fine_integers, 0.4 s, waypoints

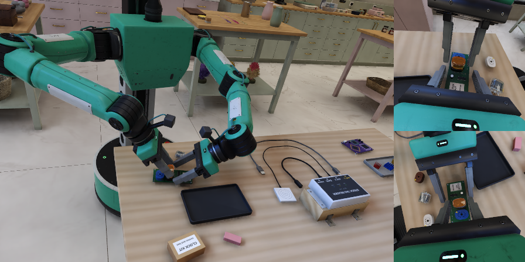R 701 -201 46, 26 53 -81, 90 -43 0, 42. L 707 -173 26, -33 -71 -62, -90 43 -1, 64. Camera 1215 -489 566, -69 48 -54, 49 86 14
70137,-20092,4587,-22939,-14472,-7499,4199,70742,-17291,2555,12327,-19584,6030,6381

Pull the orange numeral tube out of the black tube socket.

70182,-19822,3882,-22940,-14468,-7520,4199,70447,-17767,1801,12332,-19590,6036,6381
